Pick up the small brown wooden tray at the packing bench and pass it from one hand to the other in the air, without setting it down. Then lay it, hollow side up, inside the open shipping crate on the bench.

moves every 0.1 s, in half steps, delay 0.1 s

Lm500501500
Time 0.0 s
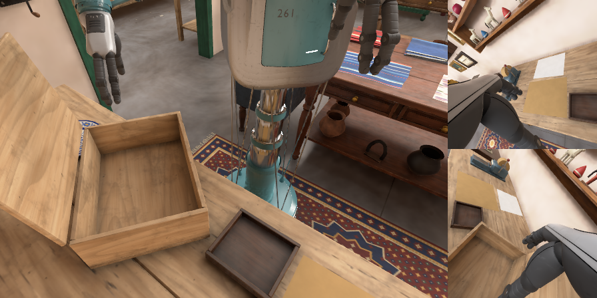C545 R441577376500600500513500401096t515488623i521606624m504606625e436479451 L548547351500600500486500599096t515512623i521394624m504394625e613520395

R511504492499496499500t500506501i500494501m500494500 L494518497497506500500t500494501i500506501m500506500e506500500
R527508479497490500500t500511501i500489501m500488500 L486548491494518500500t500489501i500511501m500512500e513508499
R542512468494484500500t500511501i500488501m500488500 L479574484494526500500t500489501i500512501m500512500
R552514459493480498500t500512500i500488500m500488500 L475592477493532501500t500487500i500512500m500512500
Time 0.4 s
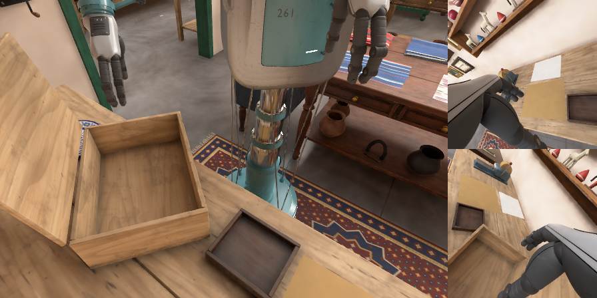C545 R445578373500600499518499402087t515496624i521597626m504598625e436480449 L546553349501600497494503600087t515504624i521403626m504402625e614521395

R556514455493478498500t500512500i500489500m500488500 L472598477490536501500t500488500i500511500m500512500
R559512455493478498500t500512500i500489500m500488500 L471600478490536501500t500488500i500511500m500512500
R559510455493480496500t500513500i500489500m500488500 L471600478490534501500t500487500i500511500m500512500
R559508455493480496500t500511500i500489500m500488500 L471600475490534504500t500489500i500512500m500512500
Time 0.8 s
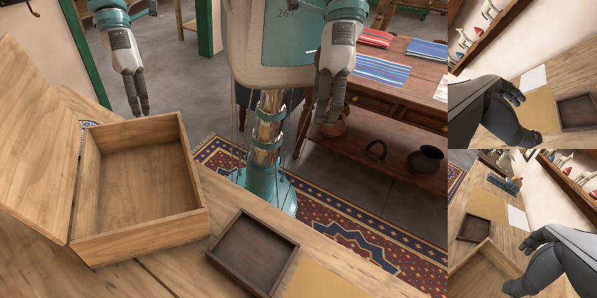C545 R457581364502600494533494406059t515510624i521583626m504584625e434483439 L540574344499600491520509598059t515490624i521417626m504417625e616532394

R559508455493478496500t500510500i500488500m500488500 L471600475490536504500t500490500i500512500m500512500
R559508455492478497500t500509500i500494500m500493500 L472600477491536505500t500491500i500506500m500505500
R558506456492480497500t500507500i500494500m500495500 L472596480491534505500t500496500i500506500m500505500
R555506459494482497500t500503500m500497500 L474590481493532504500t500497500m500503500
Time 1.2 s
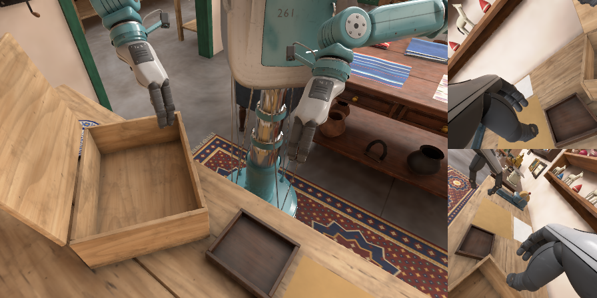C545 R469582354505599490547489412035t515521624i521572626m504571625e433488429 L534595339493599486543515589035t515478625i521428626m504428625e616544395

R547506466496484496500t500499500i500498500m500499500 L478578485493526504500t500501500i500502500m500501500
R537504473496486496500t500505499i500495499m500497499 L483562488494520506500t500493499i500505499m500503499
R524502482t500502500i500499500m500499500 L489538491496514504500t500498500i500501500m500501500
R510500493499496499500t500505499i500497499m500498499 Lt500495499i500503499m500502499
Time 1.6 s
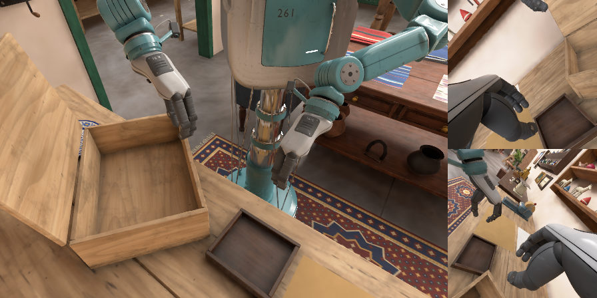C545 R479583346509599488556485419027t515526624i521567625m504568625e434494420 L529610336487598483559521578026t515474624i521434625m504432625e613554397

Rt500499500i500502500m500500501 L500502500t500501500i500498500m500500501
Rt500499500
R500500500 L500500500
R501504499 L501504499
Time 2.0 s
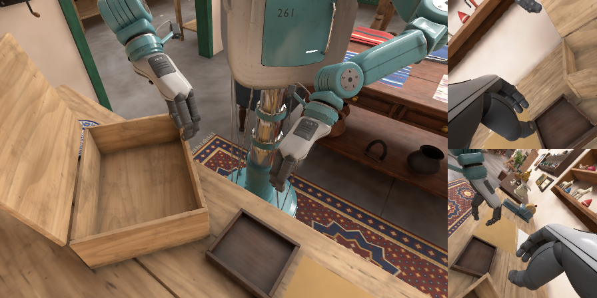C545 R479583346509599488557485419028t515526624i521568625m504568626e433495420 L529611336487598483559521578028t515474624i521432625m504431626e613554397

R501516499m500500499e504510499 L500516500m500500499e499514499
R500530500e506526497 L500532500e500526494
R499546501e503540497 L499544499501500499500e500536492
R499554499e500548494 L499552499e499542493
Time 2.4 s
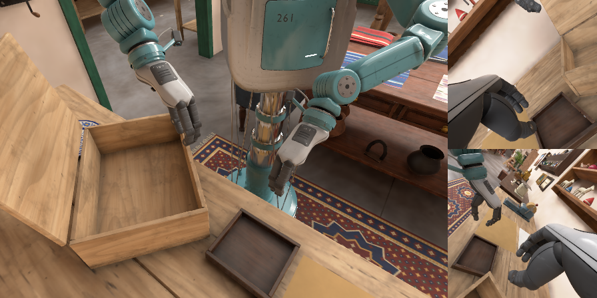C545 R479589346509599488557485419028t515525624i521569625m504568625e434500419 L529617336487598483559521578028t515475624i521432625m504432625e613559396

R500556500e499550493 L500556500e500546494
R500550500e500544494 L500548500e503542494
R500542500e500540497 L500542500e504540493
R500540500e501538499 L500540500e504538493
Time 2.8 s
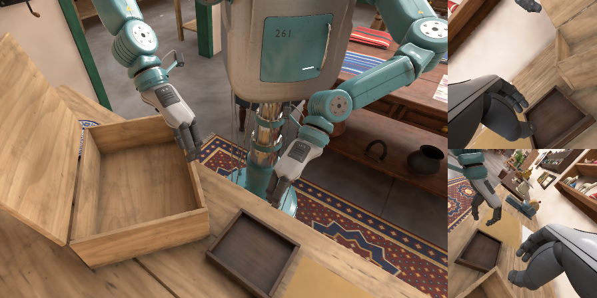C545 R479599346509599488557485419028t515525624i521569625m504568625e433508418 L529626336488598484559521578028t515475624i521432625m504432625e613566395

R500542500e500540497 L501544499e504540493
R500540500e500538497 L501540499e506538492
R500540500e499540499 L500540500e506540492
R500542500e499542499 L499542501e506540492
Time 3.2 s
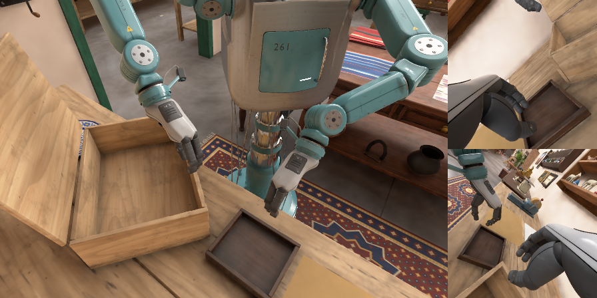C545 R479609346509599488557485419028t515525624i521569625m504568625e433518418 L529636336488598483559521578028t515475624i521432625m504431625e614576393

R500538500e500538500 L499538501e506538489
R500526500e504526504 L500524500e509528489
Le504512493
R501500501
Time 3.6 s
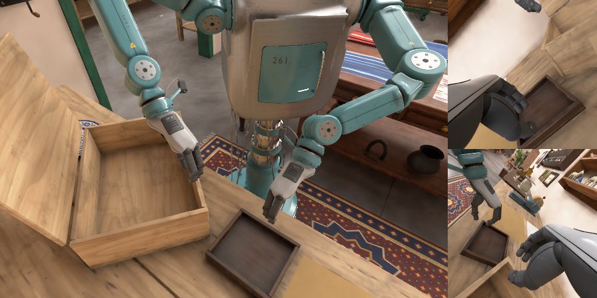C545 R479615346509599488557485419028t515525624i521569625m504568625e434524418 L529642336488598484559521578028t515475624i521432625m504431625e615582392

hold
hold
hold
L496526498
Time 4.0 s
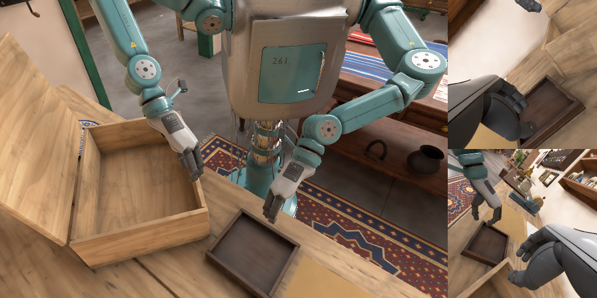C545 R479614346509599488557485419028t515525624i521569625m504568625e434524418 L529641336488598484559521578028t515475624i521432625m504431625e615582391

L492550497
L492566497
L496564496499500501500
R500500500 L499556499
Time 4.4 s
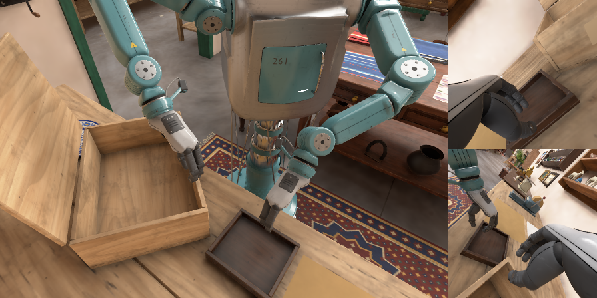C545 R479614346509599488557485419028t515525624i521569625m504568625e434524418 L528653335487598484559521578028t515475624i521432625m504431625e611589393

L500546500
L500536500e491532514
L500526500e494530514
L501514499e497518508
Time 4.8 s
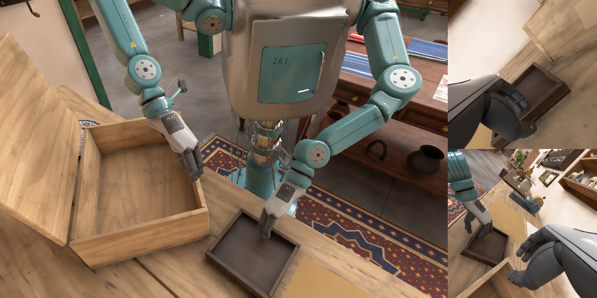C545 R479614346509599488557485419028t515525624i521569625m504568625e434524418 L528661335487598483559521578028t515475624i521432625m504431625e609594395

L500504500
hold
hold
Lt500498500i500502500m500502500
Lt500496500i500504500m500504500
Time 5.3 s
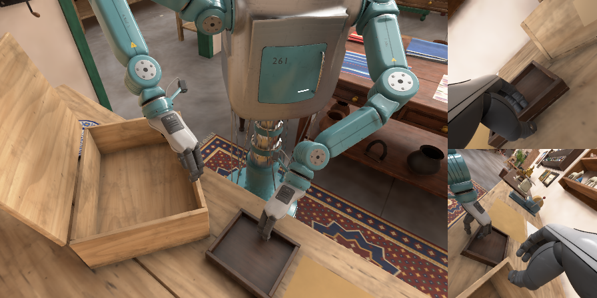C545 R479614346509599488557485419028t515525624i521569625m504568625e434524418 L528662335487598483559521578028t515475624i521432625m504432625e609596396

hold
Lt500496500i500504500m500504500
Lt500497500i500504500m500504500
Lt500497500i500504500m500504500
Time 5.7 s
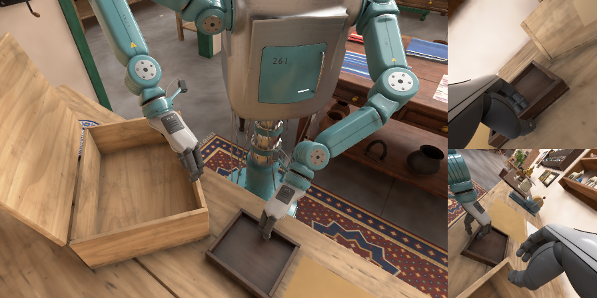C545 R479614346509599488557485419028t515525624i521569625m504568625e434524418 L528662335487598483559521578018t515470624i521437625m504437625e609596396

Lt500497500i500504500m500504500
Lt500497500i500504500m500504500
Lt500497500i500504500m500504500
Lt499497500i500505500m500504500
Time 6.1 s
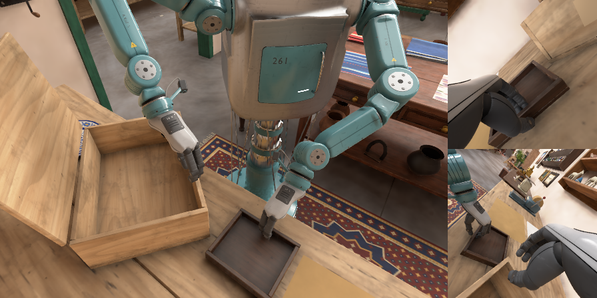C545 R479614346509599488557485419028t515525624i521569625m504568625e434524418 L528662335487598483559521578011t516467624i521441625m504441625e609596396

Lt499497500i500505500m500504500
Lt500501500i500501500m500505500
Lt500495498i500504498m500501499
Lt502483494i499511495m500504497
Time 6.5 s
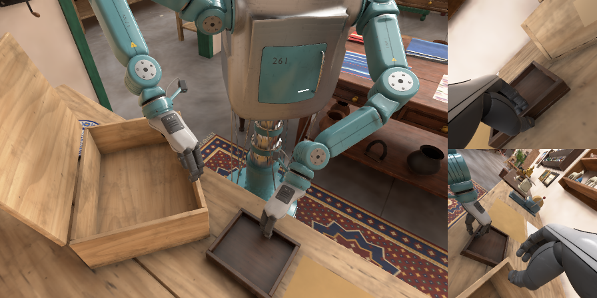C545 R479614346509599488557485419028t515525624i521569625m504568625e434524418 L528661335487598483559521578008t515467625i521444626m504444626e609596396

Lt503471488i499517492m500507495
L500502500t504470487i499518492m500509496
Lt503471487
hold
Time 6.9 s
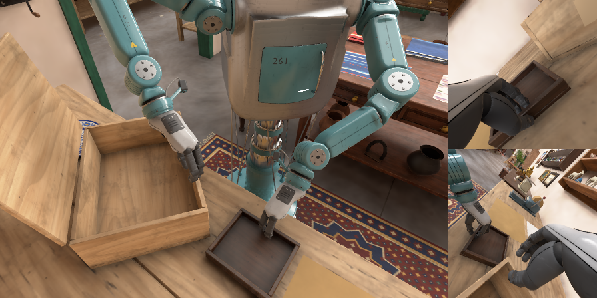C545 R479614346509599488557485419028t515525624i521569625m504568625e434524418 L528661335487598483559521578004t517465624i529446625m504445624e609596396

Li490517492m501508496
hold
Li490518491
R501500499 L500498500
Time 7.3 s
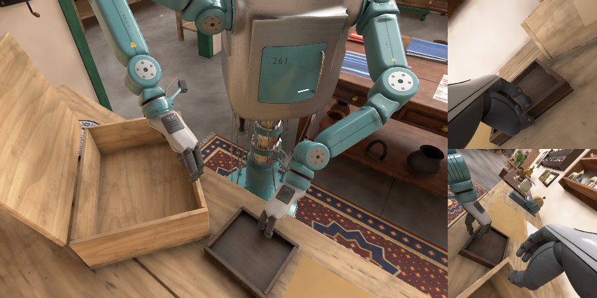C545 R479614346509599488557485419028t515525624i521569625m504568625e434524418 L528661335487598483559521578004t517465624i529447625m504444625e609596396

R506496494497498500500 L500480500497502503500
R513492490496498498500 L502454496491502505500t505472487m501510495
R523486484494496497500 L500426492489504508500
R529484478493494496500 L500408486487506510500
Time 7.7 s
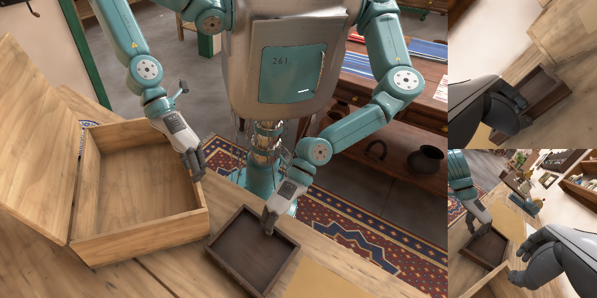C545 R481613345510598486558483420028t515525624i521569625m504568625e434524418 L528656335485597480559525577005t513463623i523445625m504442626e611595396

R535480472492492494500 L498398477488508511500
R539478471492490491500 L496400473490512510500t508474489m500513493
R542478468490488490500 L495406474493514507500
R540478470489490491500 L492414483496514504500
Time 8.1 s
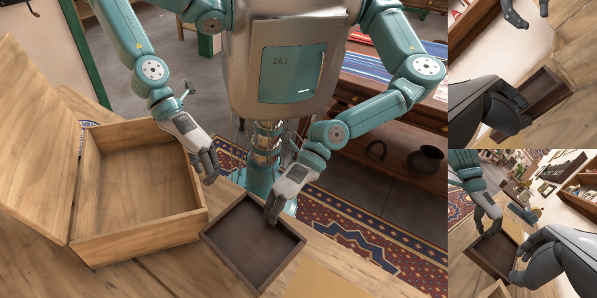C545 R489609339516597481562476425028t515525624i521569625m504568625e434526414 L527635330477594474562535570005t513463623i523444626m504442626e617586393

R533482474490492493500 L492430497497514503500
R526486481492492494500 L494446508499512501500
R514492489 L497470508
hold
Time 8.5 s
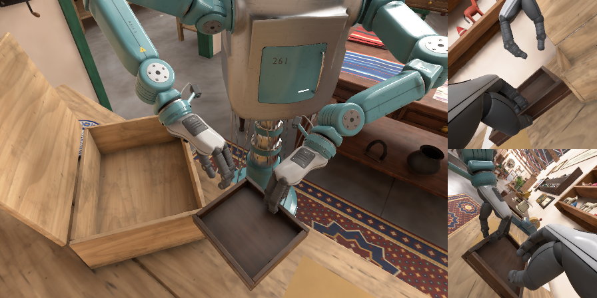C545 R496605333521595476565468431028t515525624i521569625m504568625e434531410 L526621330474593475568536564005t514463623i523444626m503442626e618572390

hold
R501500501 Lt508474488i497522489m502513493
R501502501500502497500
R503518503503506494500
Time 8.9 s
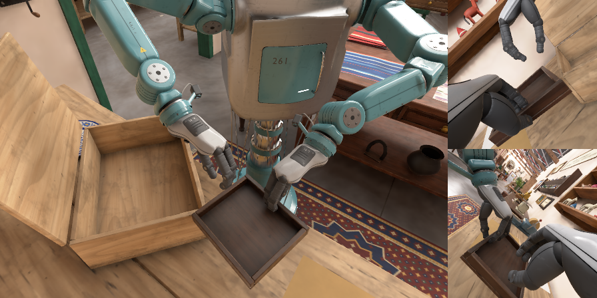C545 R496605333522595476565468431028t515525624i521569625m504568625e434531410 L526621330474593475568536564005t514463623i522444626m505442626e618572390

R503536503506510492500
R504550502506510492500 L500498500499500501500
R504556502502506493500
R503552503502504496500
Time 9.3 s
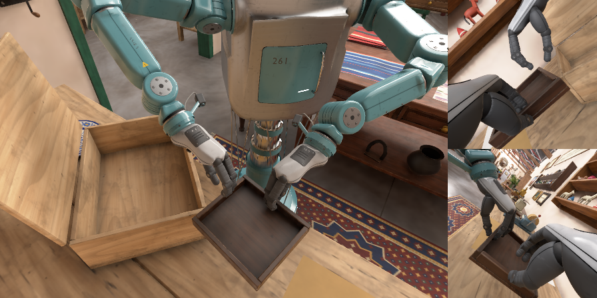C545 R497613334525594478559467426028t515525624i521569625m504568625e431538409 L526621330474593475568536564005t515463623i521444626m506443625e618573390

R503544503
R503532503
R501524501
R500512500
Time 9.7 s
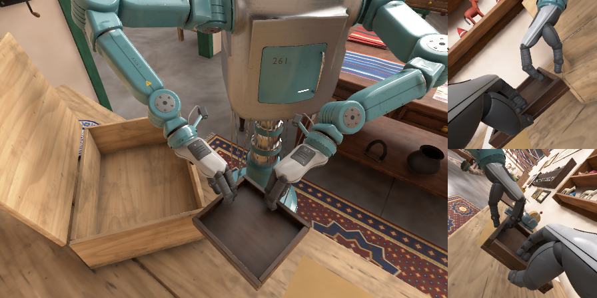C545 R498622334526594478557466425028t515525624i521569625m504568625e429547407 L526621330474593475568536564005t516463623i521444626m506443625e618573390

hold
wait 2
Rt500504500i500496500m500496500
hold
Rt500504500i500496500m500496500
